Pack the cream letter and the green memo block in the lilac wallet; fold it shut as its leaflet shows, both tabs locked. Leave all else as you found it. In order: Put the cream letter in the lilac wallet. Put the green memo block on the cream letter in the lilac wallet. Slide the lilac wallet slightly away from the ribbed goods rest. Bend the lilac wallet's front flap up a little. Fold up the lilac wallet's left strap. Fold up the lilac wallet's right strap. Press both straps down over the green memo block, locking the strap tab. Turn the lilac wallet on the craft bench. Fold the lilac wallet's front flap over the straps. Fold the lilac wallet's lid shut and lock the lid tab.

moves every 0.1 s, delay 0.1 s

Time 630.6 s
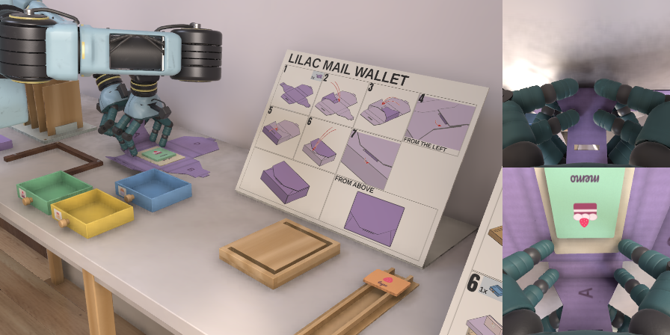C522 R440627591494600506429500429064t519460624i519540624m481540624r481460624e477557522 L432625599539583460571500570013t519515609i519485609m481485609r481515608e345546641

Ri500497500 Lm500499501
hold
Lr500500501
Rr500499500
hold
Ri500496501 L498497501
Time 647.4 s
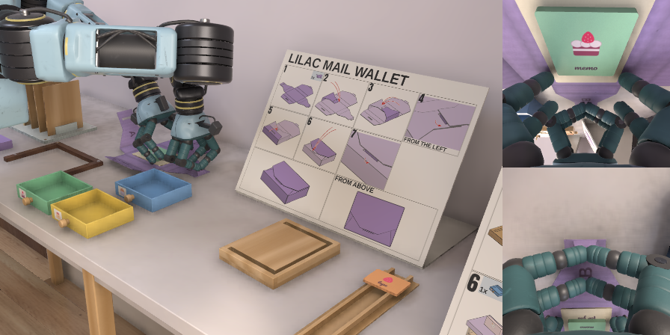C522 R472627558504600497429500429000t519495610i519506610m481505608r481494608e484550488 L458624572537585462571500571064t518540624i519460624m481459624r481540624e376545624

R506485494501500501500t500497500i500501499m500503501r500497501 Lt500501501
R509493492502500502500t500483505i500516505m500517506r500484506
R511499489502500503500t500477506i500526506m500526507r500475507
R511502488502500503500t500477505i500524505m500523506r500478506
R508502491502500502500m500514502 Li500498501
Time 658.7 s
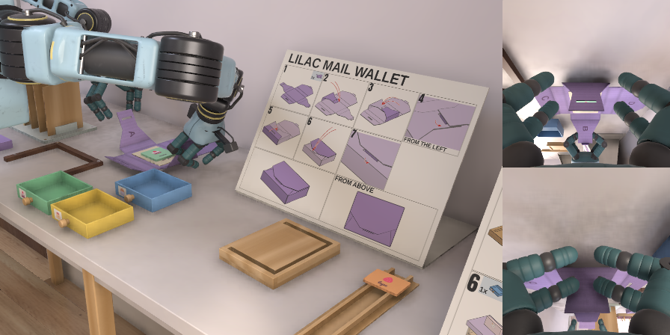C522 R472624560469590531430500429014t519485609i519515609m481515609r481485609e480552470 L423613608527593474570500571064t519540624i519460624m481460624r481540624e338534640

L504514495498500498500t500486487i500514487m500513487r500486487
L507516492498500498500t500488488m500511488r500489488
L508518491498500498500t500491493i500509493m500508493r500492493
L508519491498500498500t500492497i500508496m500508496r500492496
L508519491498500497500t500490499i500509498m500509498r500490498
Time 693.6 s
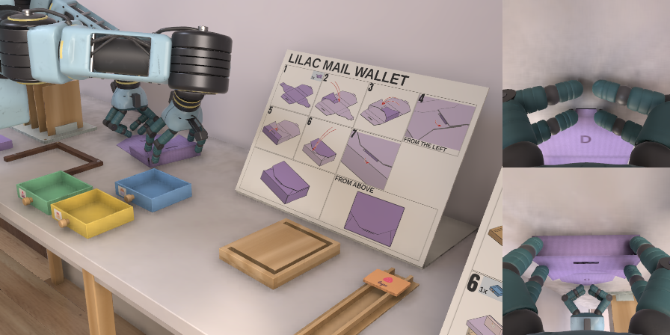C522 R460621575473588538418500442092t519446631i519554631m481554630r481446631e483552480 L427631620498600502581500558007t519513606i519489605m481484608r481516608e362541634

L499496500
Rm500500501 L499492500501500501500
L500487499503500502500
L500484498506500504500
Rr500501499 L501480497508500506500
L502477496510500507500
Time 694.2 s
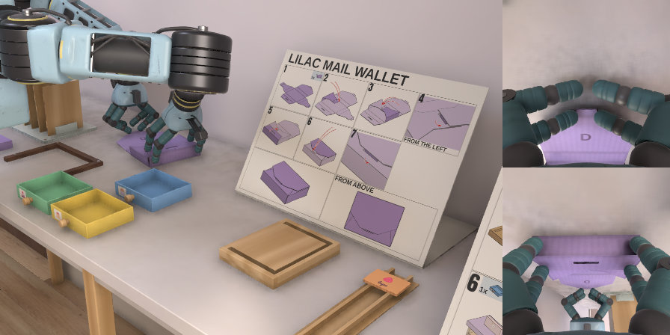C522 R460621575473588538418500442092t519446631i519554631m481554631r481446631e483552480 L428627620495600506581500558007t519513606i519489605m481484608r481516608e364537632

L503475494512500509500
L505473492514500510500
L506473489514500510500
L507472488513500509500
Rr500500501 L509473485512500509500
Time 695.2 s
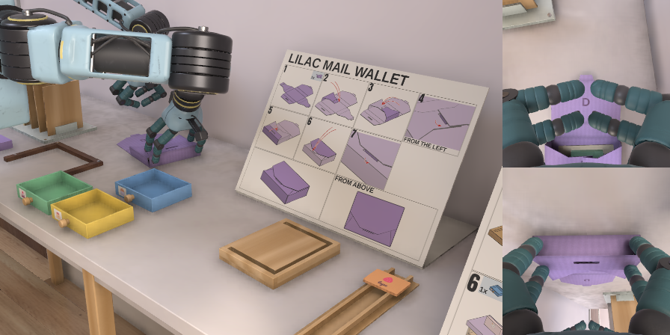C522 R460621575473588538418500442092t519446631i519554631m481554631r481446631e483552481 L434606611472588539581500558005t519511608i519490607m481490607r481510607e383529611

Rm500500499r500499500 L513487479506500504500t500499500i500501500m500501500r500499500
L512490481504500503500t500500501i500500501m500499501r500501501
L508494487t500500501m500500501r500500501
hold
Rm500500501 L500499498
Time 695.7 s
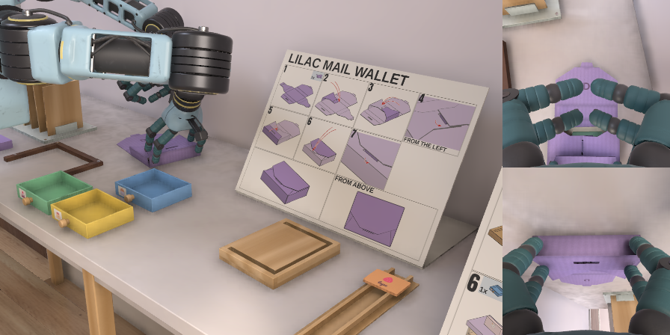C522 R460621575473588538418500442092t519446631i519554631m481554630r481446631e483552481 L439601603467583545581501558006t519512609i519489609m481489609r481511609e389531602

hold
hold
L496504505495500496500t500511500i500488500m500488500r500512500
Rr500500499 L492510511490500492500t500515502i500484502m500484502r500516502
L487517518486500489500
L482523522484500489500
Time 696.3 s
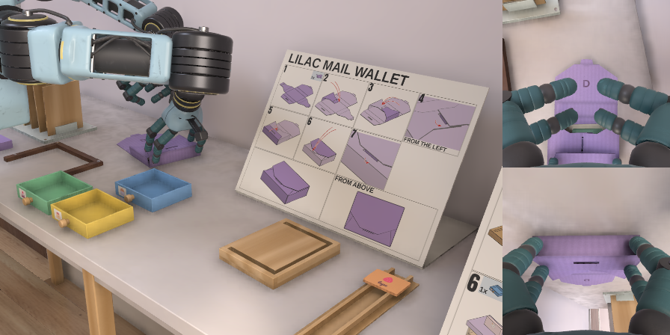C522 R460621575473588539418500442092t519446631i519554631m481554631r481446631e483552481 L439603605472587540581500558028t519523611i519478610m481478611r481522611e385529610

L480526524483500489500
L480527525483500488500t500501500
L480527525484500488500e461508539
L481527525484500488500
Rm500500499r500500501 L482529523485500489500
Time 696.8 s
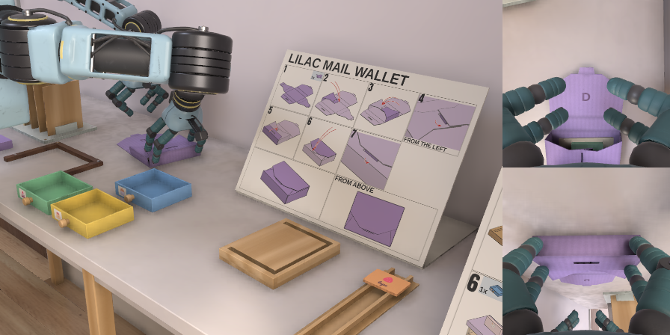C522 R460621575472588538418500442092t519446631i519554631m481554631r481446630e483552480 L431615614487598518582500558037t519527612i519474611m481473611r481527611e369532627

L484530520486500490500
L488530514490500493500
L493527508
L496522503
Rm500500501 L498517501
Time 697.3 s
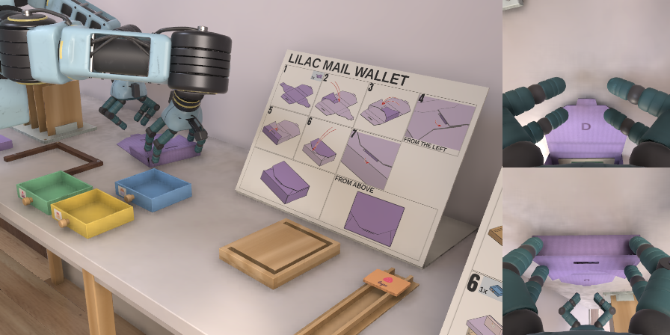C522 R460621575473588538418500442092t519446631i519554631m481554630r481446631e483552480 L427627621498600502582500558037t519527612i519473611m481473611r481527611e360539634

L499511500
L500507499
L501503497
L502502496
L502502496
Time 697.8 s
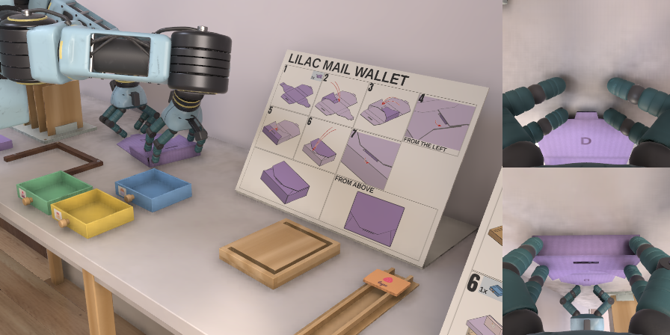C522 R459621575473588538418500442092t519446631i519554631m481554631r481446631e483552481 L427631621498600502581500558037t519527611i519473611m481474611r481526611e361541634

hold
Lm500499501
Lt500497498i500504498m500504499r500496499
Lt500491498i500510498m500511499r500489499
Lt500490498
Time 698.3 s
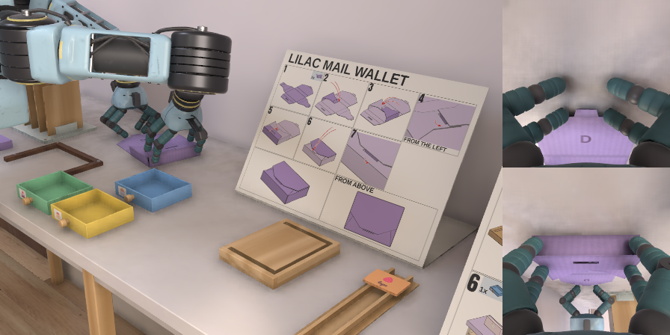C522 R460621575473588538418500442092t519446631i519554631m481554631r481446631e483552480 L428631620499600502582500558033t519525610i519475610m481475610r481524610e362541634

Rm500500499 Lt500488499i500511499m500512499r500489499
Lt500498499i500503499m500502499r500498499
Lt500497498i500506497m500505497r500495497
Rr500500499 L499500500500500500500t500496497i500507495m500508495r500492495
Li500507496m500508496r500492496
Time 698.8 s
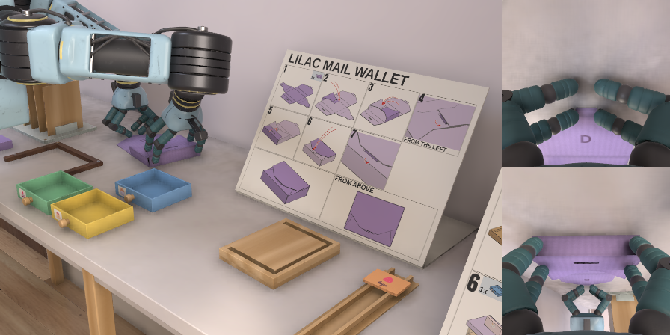C522 R460621575473588538418500442092t519446631i519554631m481554630r481446631e483552480 L428631620498600502582500558011t519514608i519487608m481485609r481516609e362541634

Li500504498
Rm500500501 Lt500499500i500502500r500492496
Lm500508496r500491496
Rr500501501
Lt500499500i500501500m500509495
Lm500509495
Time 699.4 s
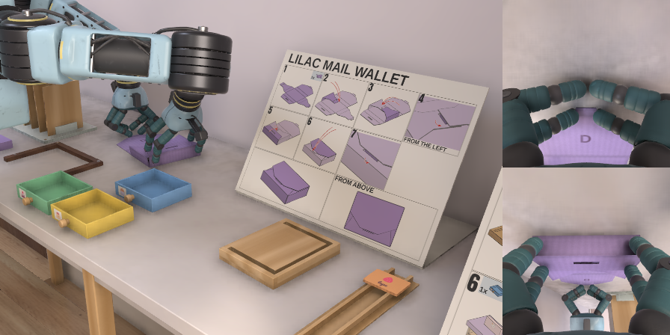C522 R460621575473588538418500442092t519446631i519554631m481554631r481446631e483552480 L428631620498600502582500558002t519510606i519492605m481485609r481515609e362541634

Lr500491495
Rm500499500 Lt500499500i500501500m500510495
hold
Lr500490495
hold
Li500501500
Lt500499500
Lt500502503i500495504m500505499r500495499
hold
L499500499i500496503m500506498r500494498
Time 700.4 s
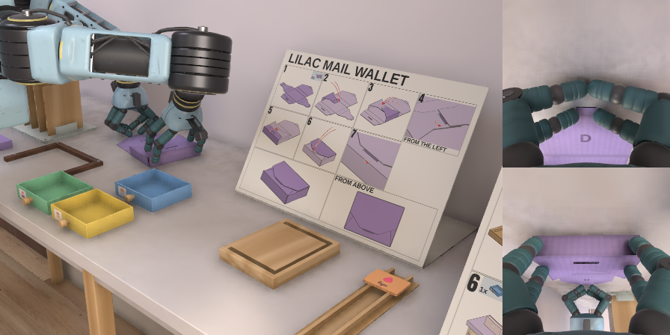C522 R460621575473588538418500442092t519446631i519554631m481554631r481446631e483552480 L428631620498600502582500558001t519509608i519492607m481485610r481515610e362541634

L499497499m500507497r500493497
L499493499503500502500m500508497r500492497
Rr500500499 L499488499505500503500m500508496r500491496
Rr500499500 L500483498508500505500m500509495
Rr500499500 L501479496510500507500r500490495
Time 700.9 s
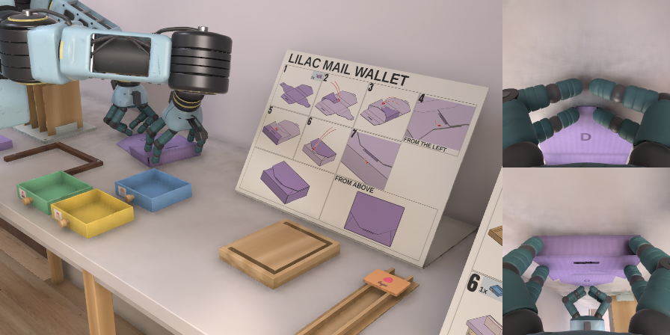C522 R460621575473588538418500442092t519446631i519554631m481554631r481446631e483552480 L428628620496600505581500558005t519511609i519489609m481485612r481515612e363539633

L502480496510500507500m500510494r500489494
Rr500501500 L501487497507500505500m500511493r500489493
Lm500512492r500488492
hold
Lm500513491r500487491
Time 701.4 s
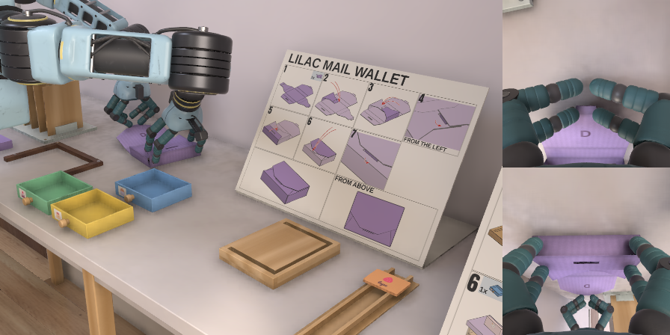C522 R460621575473588538418500442092t519446631i519554631m481554631r481446631e483552480 L428622619489598516581500558005t519511609i519489609m481485612r481515612e367535629

Lm500513490r500487490
Ri500501500 L499498499501500501500m500514489
L501491497505500504500r500486489
Rr500500501 L503482494511500508500m500515488r500485488
L506475490515500510500r500485488
L508472488516500512500m500516487r500485487
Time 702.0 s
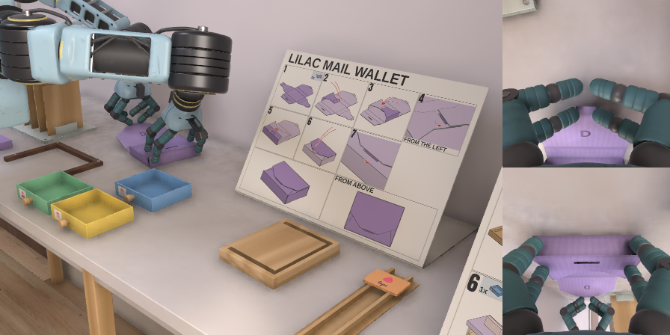C522 R460621575473588538418500442092t519446631i519554631m481554631r481446631e483552480 L429619618484596523581500558005t519511609i519489609m481485612r481514612e372533625

L509472485515500511500m500516486r500484486
Ri500500501 L511473484514500510500m500517485
L511475481512500508500r500483485
Rm500501500r500500499 L512478480509500506500m500518484
Ri500499500m500501500 L513481479506500504500r500482484
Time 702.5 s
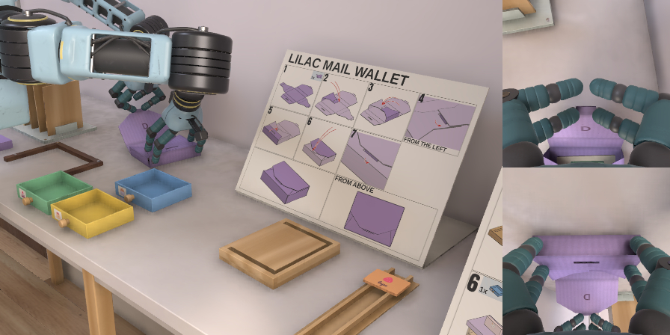C522 R460621575473588538418500442092t519446631i519555632m481554631r481446632e483552480 L433608612470586541581500558005t519511609i519489609m481485611r481515611e383530612

Rm500500499 L513484480504500503500m500519483
Rm500499500 L513487480m500519482r500482483
L512490481r500481482
L508494487m500520481
Lm500520481r500480481
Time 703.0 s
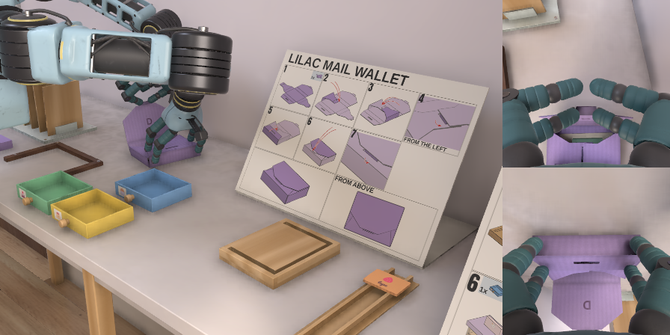C522 R460621575473588538418500442092t519446631i519555631m481554631r481446631e483552481 L439602604467583545581500558005t519511609i519489609m481485611r481515611e388531604

L500499498m500520480
L499500499m500521479r500480480
Lr500479480
Ri500499499 Lm500521478r500479479
Lt500505500i500495500m500518479r500482480
Rr500500501 L497498502497500498500t500509500i500492500m500514480r500486481
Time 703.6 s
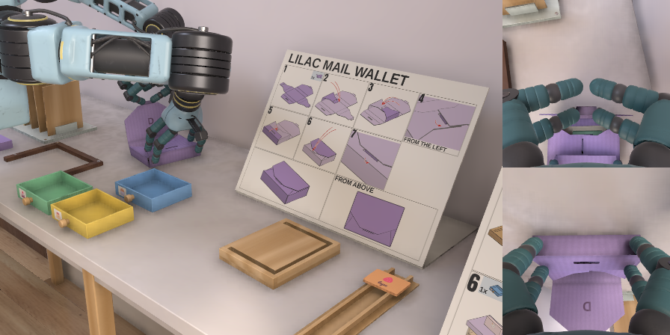C522 R460621575473588538418500442092t519446631i519554631m481554631r481446631e483552481 L439601603468583545581500558007t519512609i519488609m481486611r481515610e389531603

L496497504494500496500t500507500m500513481
Ri500500501m500500501 L492500510489500492500m500513483r500487483
L488507516484500489500t500495500i500505500m500511494r500490495
L484512520481500486500i500505500m500497505r500499506e464494546
L483515521480500486500t500495500i500505500m500494507r500502509
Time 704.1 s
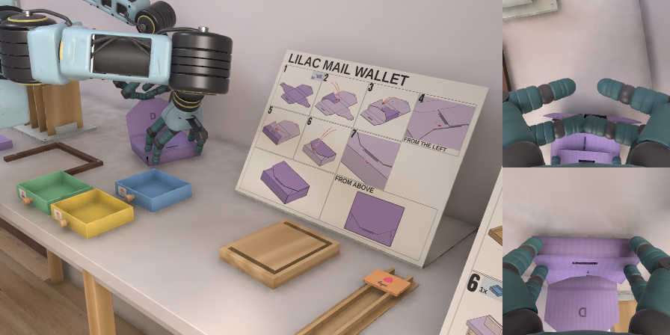C522 R460621575473588539418500442092t519446631i519554631m481554632r481445631e483552481 L437603607478592531582500558013t519515609i519485609m481492603r481505601e380528615

L485518519480500486500t500495500i500505500m500493506r500501508
Rm500500499 L487522516480500486500t500495500i500505500r500499504
Rr500502500 L490525512480500486500t500495500i500505500
L493528509480500486500t500495500i500505500
L495529505481499486500t500495500i500505500
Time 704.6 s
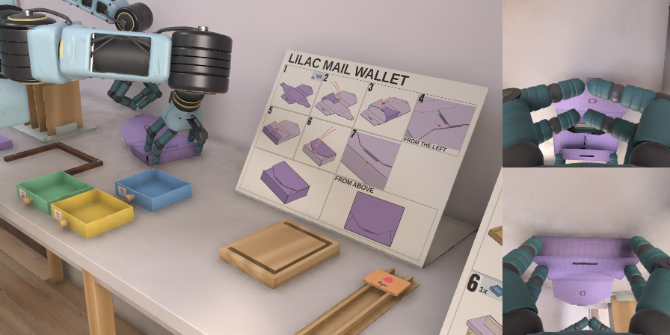C522 R460621575473588538418500442092t519446631i519554631m481554631r481445631e483552480 L432613613497600503582500557000t519507609i519492609m481486609r481504609e364533631

Rr500502500 L496530503483499488500t500499499i500502499m500503499r500498499
L497527501489500491500t500499498i500502498m500505499r500497499
L498522501494500495500t500498498i500503498
L500514498m500503499
Rr500501500 L503508495t500498499r500499499
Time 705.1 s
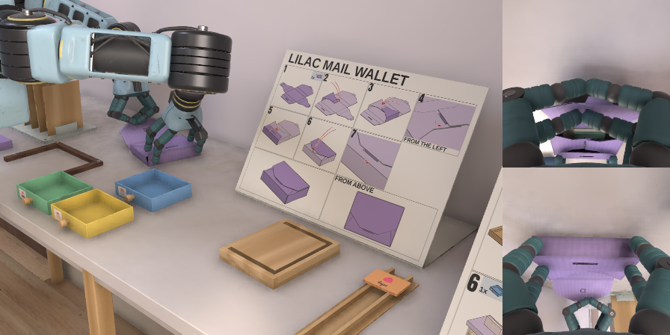C522 R460621575473588538418500442092t519446631i519554631m481554631r481446631e483552480 L432623614509599487582500558000t519506609i519493609m481489608r481503608e357542636

L504503493i500503498r500498499
L504501493t500497498i500505497m500504498r500497498
L502503495502500501500i500505496r500496497
L500507498503500502500t500496498i500506496m500505498
L499511501505500503500t500496497m500505497r500496497
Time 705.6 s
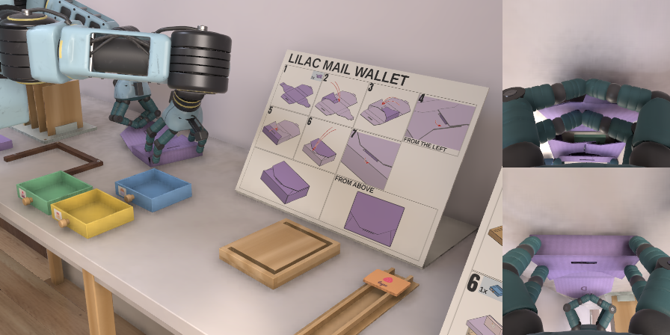C522 R460621575473588538418500443093t520444631i519554631m481554631r481446631e483552480 L433625612508599488581500558000t519505609i519494609m481490607r481502607e359542636

Rt498503501 L498513502505501504500i500506496
Rr500502500 L499513500505501504500
Rm500500501 L500512498506501504500
Rt498504501 L501508497509500506500
R498500500 L501504496512500508500
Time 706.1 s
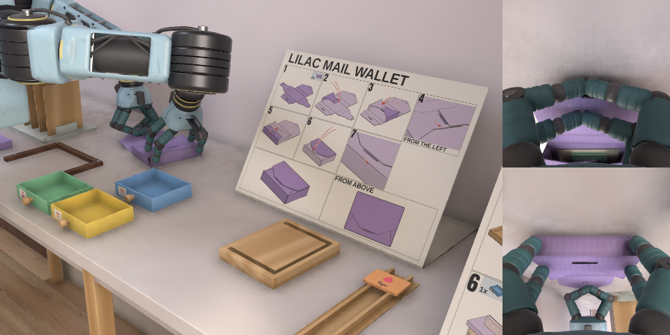C522 R460621575473588538418500443092t519445631i519554631m481555631r481447631e483552480 L433630613503600496582500558000t519505608i519494609m481490607r481502607e364543633

Rm500499500 L502500496513500509500
L502498495513500509500
Rt499503500m500498500 L502497495510500507500
Rr500500501 L503497495
L503499495500500499500
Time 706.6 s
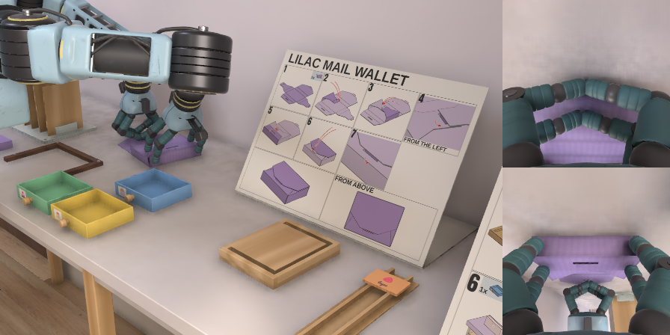C522 R460621575473588538418500442090t518447631i519554631m481555631r481447631e483552480 L433630611492599511582500558000t519505608i519494609m481490607r481502607e372541627

L503500494494500495500
Rt500501500 L501501496492500494500
L500498498
Rt500499500 L498484502
Rr500499500 L495468505e490481504
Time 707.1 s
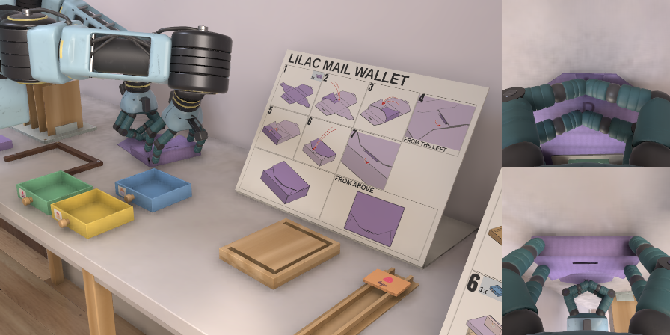C522 R460621575473588538418500442090t518448631i519554631m481554631r481447632e483552480 L435629610497600504582500558000t519505608i519494609m481490607r481502607e370542629

L488464516t500499500i500502499m500501500r500499500
Rt501499500 L480473527t500500499i500501499m500500501r500501500
Rr500499499 L476497531499500500500t500500499
Rm500499500 L478519528m500500499
L486530518499500500500m500501499r500499499
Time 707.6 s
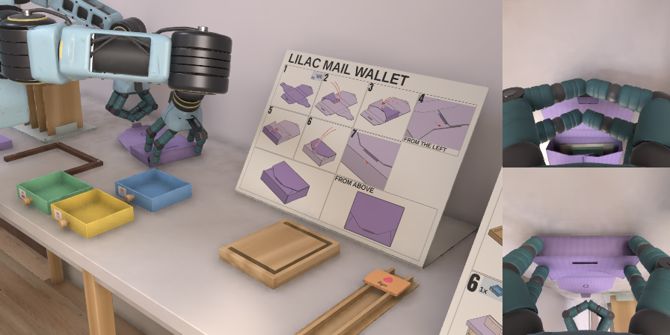C522 R459621575473588538418500442091t519446631i519554631m481554631r481446631e483552480 L428622619498600503582500558000t519506609i519493609m481489608r481503608e361537634

L493531509
L497521502
Lr500498500
hold
L499500500
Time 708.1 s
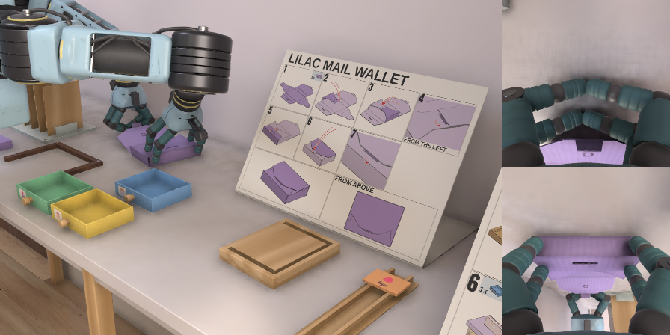C522 R460621575473588538418500442091t519446631i519554631m481554631r481446631e483552480 L426631621497600503582500558000t519506608i519493609m481489608r481503608e360541635

hold
Lr500499499
L500500498
L503500495
Rm500500499 L505497492499500499500
Rr500500501 L505492492
L504486493498500498500
